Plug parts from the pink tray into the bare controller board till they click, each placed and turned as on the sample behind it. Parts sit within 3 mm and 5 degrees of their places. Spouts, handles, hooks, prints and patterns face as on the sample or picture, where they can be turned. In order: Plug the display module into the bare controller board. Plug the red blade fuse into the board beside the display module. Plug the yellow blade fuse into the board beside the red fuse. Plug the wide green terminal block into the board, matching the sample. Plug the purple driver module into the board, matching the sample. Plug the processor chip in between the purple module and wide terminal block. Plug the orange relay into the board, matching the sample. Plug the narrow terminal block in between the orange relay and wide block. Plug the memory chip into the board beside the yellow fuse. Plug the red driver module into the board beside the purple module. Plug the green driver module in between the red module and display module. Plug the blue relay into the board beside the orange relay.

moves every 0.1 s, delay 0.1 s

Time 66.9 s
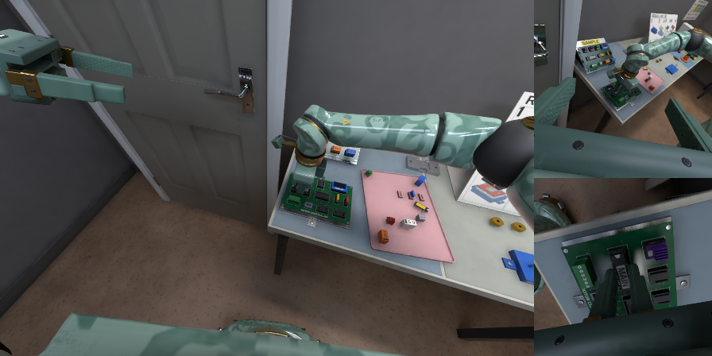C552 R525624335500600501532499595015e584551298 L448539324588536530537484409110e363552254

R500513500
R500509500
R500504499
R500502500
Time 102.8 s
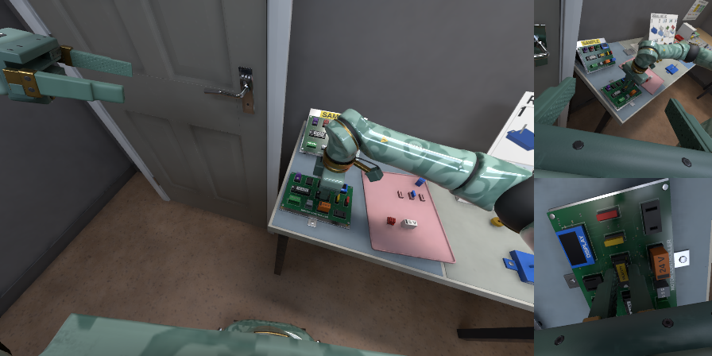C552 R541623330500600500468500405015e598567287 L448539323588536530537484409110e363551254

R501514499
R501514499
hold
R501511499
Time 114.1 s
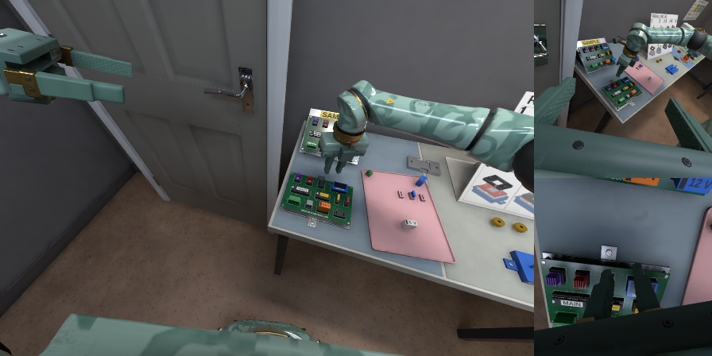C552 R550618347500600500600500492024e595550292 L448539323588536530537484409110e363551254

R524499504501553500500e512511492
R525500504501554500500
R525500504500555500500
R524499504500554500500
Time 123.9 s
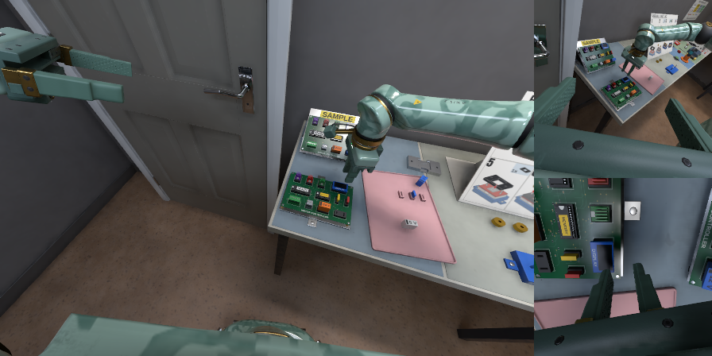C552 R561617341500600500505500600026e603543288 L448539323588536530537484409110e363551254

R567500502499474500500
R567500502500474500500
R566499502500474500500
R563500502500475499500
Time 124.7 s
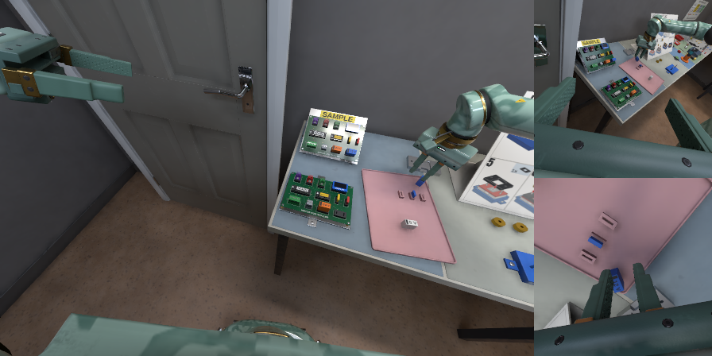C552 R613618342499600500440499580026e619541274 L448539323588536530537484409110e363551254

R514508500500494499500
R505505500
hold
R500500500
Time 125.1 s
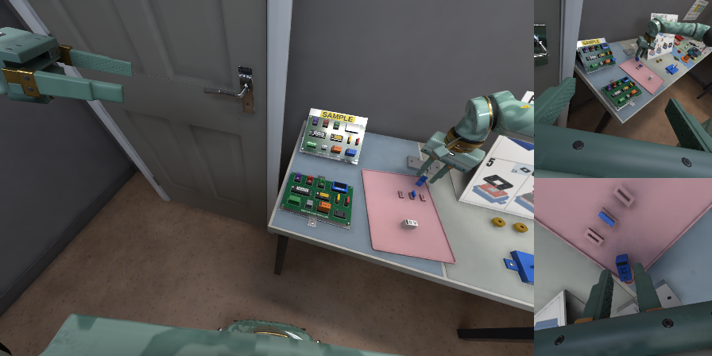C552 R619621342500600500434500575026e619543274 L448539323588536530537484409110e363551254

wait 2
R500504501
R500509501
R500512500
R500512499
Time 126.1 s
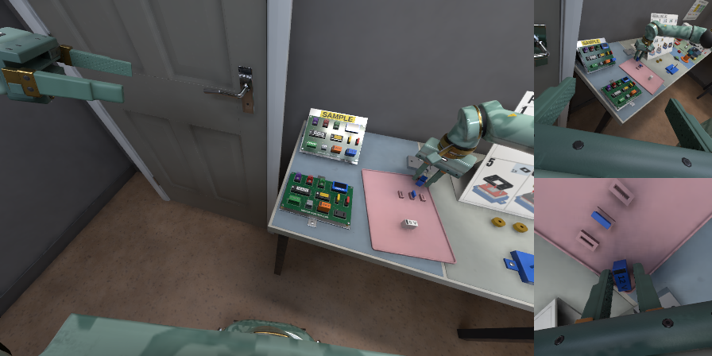C552 R619627343500600500434500575026e617546275 L448539323588536530537484409110e363551254

hold
hold
R500499500
R500498500
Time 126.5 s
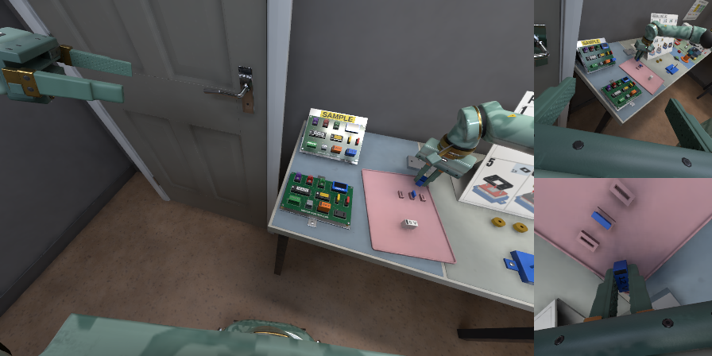C552 R619627343500600500434500575014e617546275 L448539323588536530537484409110e363551254

R500494500
R499489499500501500500
R494482497500503500500
R488477494500505500500
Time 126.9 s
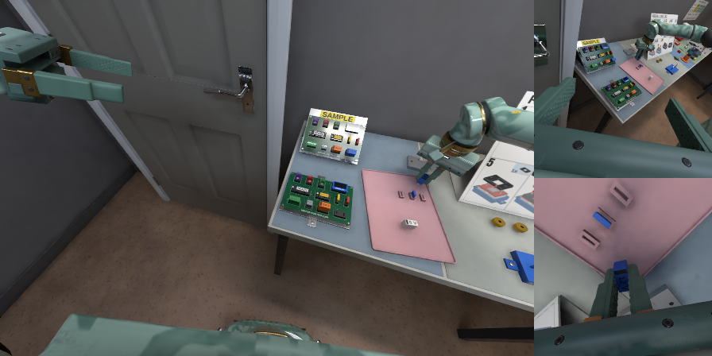C552 R618624343500600500435500576014e618545275 L448539323588536530537484409110e363551254

R477478489500510500500
R466482485500515500500
R454489481500519500500
R446496478500523500500
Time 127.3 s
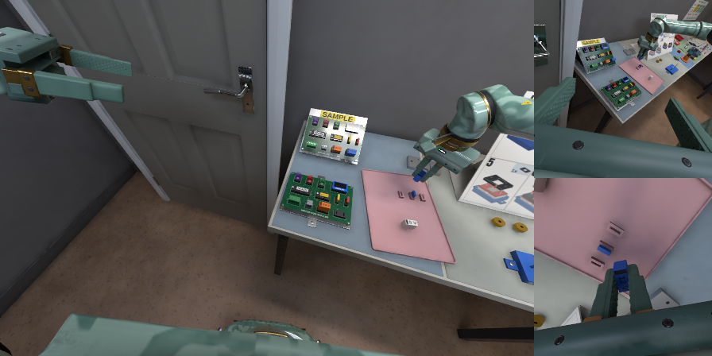C552 R607615338501600500449500586014e621540271 L448539323588536530537484409110e363551254

R441499475500526501500
R439500474500527501500
R438500473500527501500
R438500474500527501500
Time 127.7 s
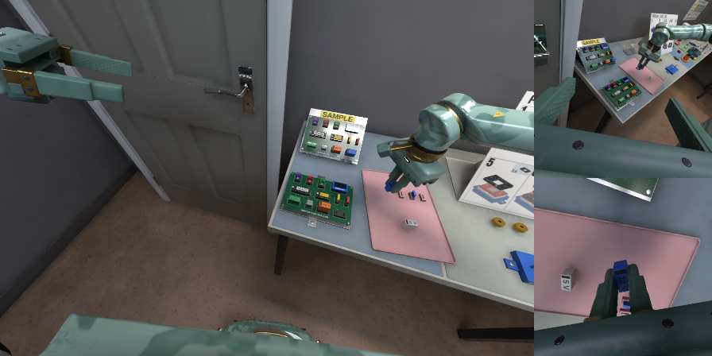C552 R578615327501600501489500599014e620540272 L448539323588536530537484409110e363551254

R441499475500526501500
R446500477499524500500
R456500481500519500500
R466502486500515501500
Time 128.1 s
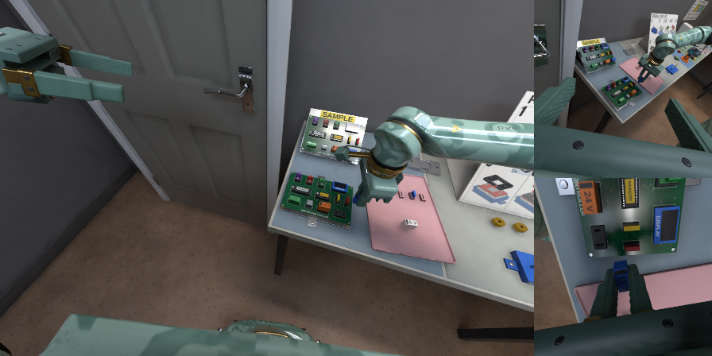C552 R558615318501600500520500598014e615542278 L448539323588536530537484409110e363551254

R478506491500510501500
R488509495500505501500
R496509498500502500500
R499507499
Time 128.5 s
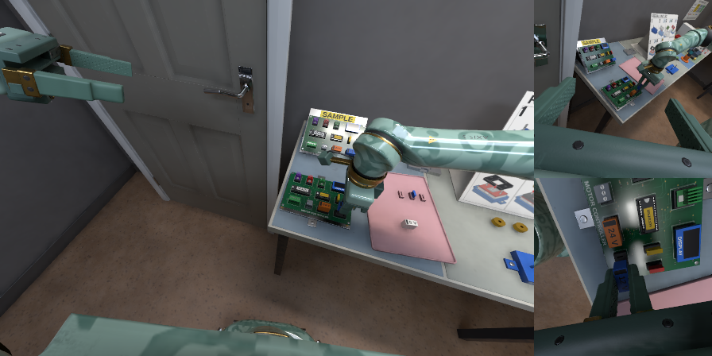C552 R549618315500600500532500595014e611545282 L448539323588536530537484409110e363551254

R500504499
hold
hold
hold
R500502500
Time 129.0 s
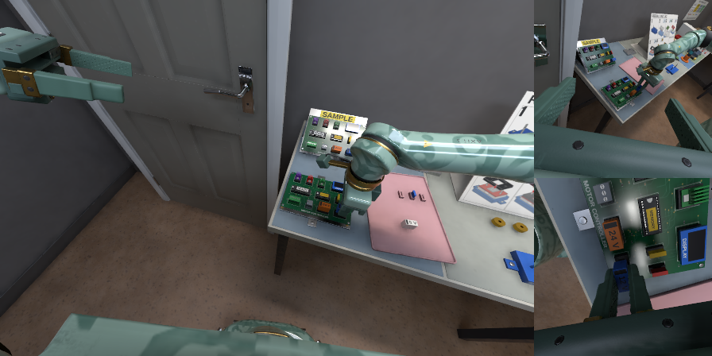C552 R549620315500600500533500595014e610547282 L448539323588536530537484409110e363551254

R501504501
R501503500
R500502500
hold
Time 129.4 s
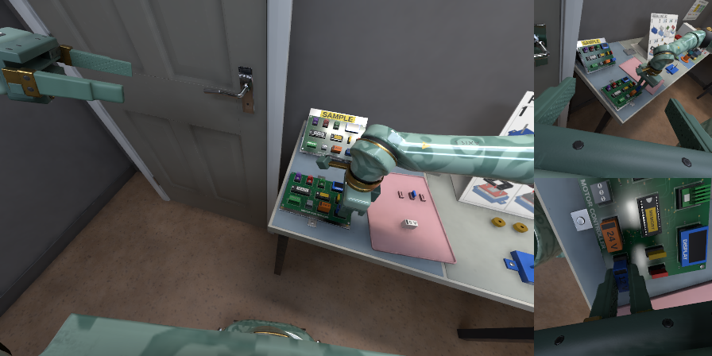C552 R549621315500600500533500595014e610547282 L448539323588536530537484409110e363551254

R500502499
R500505499
R500508499
R500510500
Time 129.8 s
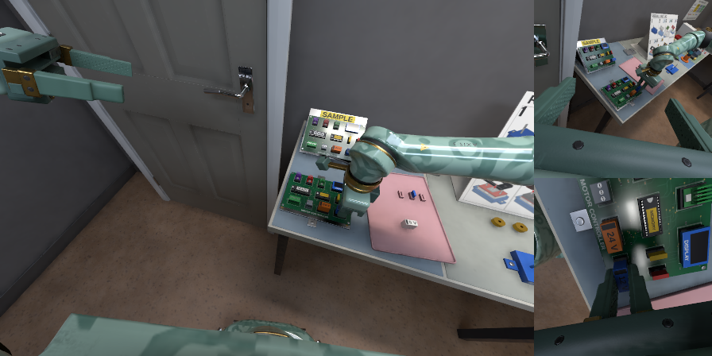C552 R549622315500600500533500595014e610548282 L448539323588536530537484409110e363551254

R500513500
R500514500
R500515500500499501500
hold
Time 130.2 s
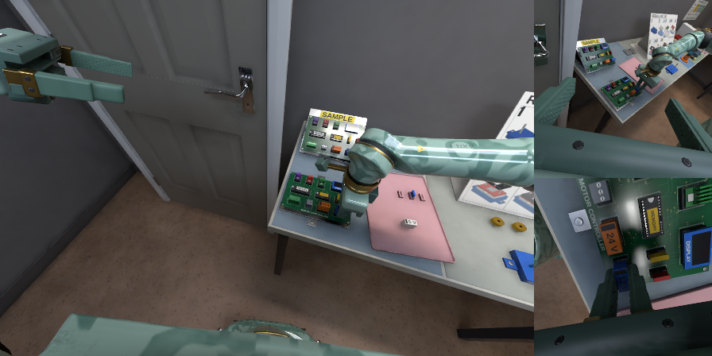C552 R549623316501600500533500595014e610548283 L448539323588536530537484409110e363551254

R500511500
R500507500
R500503500
R500500500
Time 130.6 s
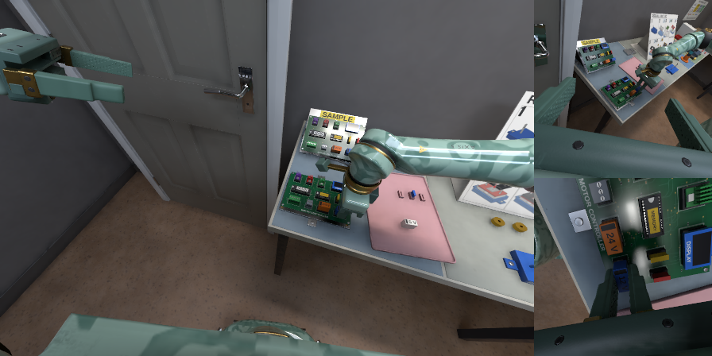C552 R549623315500600500532500595014e610548282 L448539323588536530537484409110e363551254

R500498500
hold
hold
R500498500500500500510
R500498500500500500508
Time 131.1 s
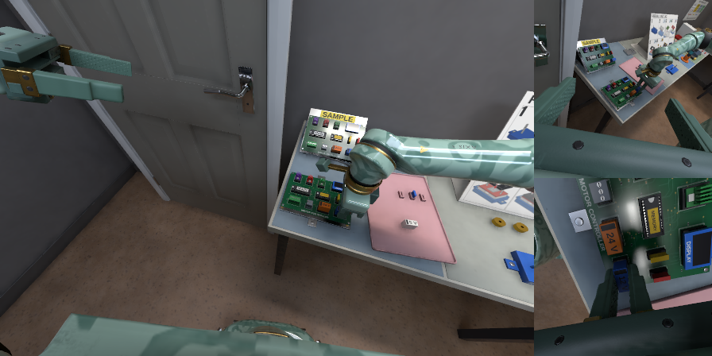C552 R549623315500600500532500595014e610548282 L448539323588536530537484409110e363551254

hold
hold
R500496499
R500489499
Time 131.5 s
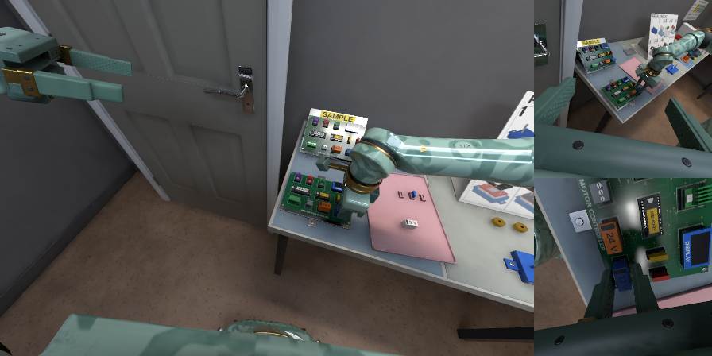C552 R549622315500600500532500595022e610548282 L448539323588536530537484409110e363551254

R500480500
R500471500
R500464500
R500463500
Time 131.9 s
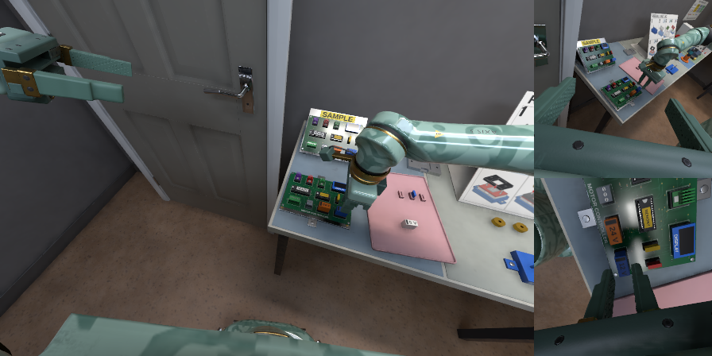C552 R549610315499600500532500595022e612542281 L448539323588536530537484409110e363551254

R500467499
R501476499500500499500
R501485500
hold
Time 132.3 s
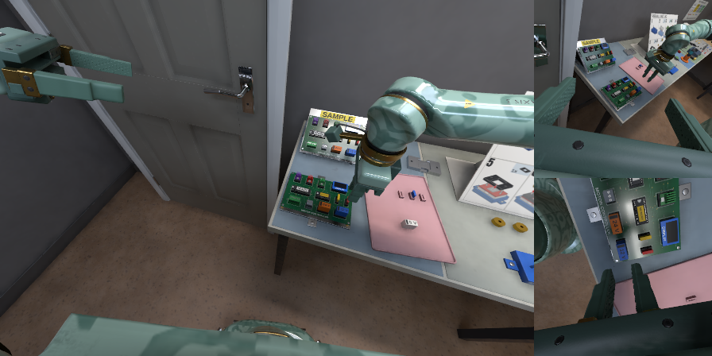C552 R549600315500600501532499595022e612536281 L448539323588536530537484409110e363551254

hold
hold
hold
hold
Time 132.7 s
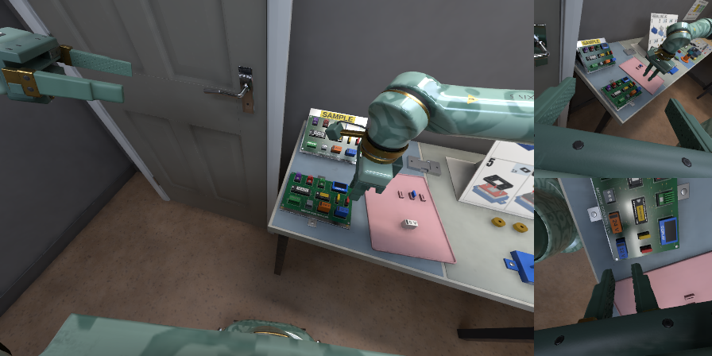C552 R549599315500600500532500595022e612535281 L448539323588536530537484409110e363551254

hold
hold
hold
hold
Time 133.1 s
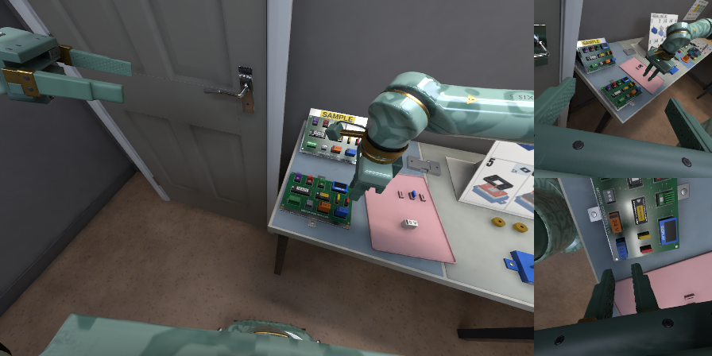C552 R549599315500600500532500595022e612535281 L448539323588536530537484409110e363551254

done
